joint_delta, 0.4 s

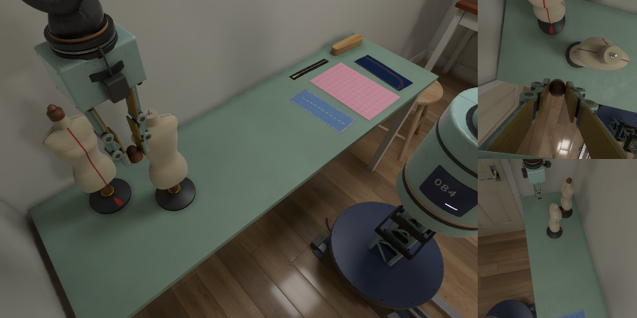R joints 33 41 85 0 52 -129, 758 -479 383, 1 -1 -100, -100 -10 -1, 32. Torso joints 221. Camera 838 -38 858, -39 -47 -80, -77 64 0

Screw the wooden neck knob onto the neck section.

R545471495497541416488
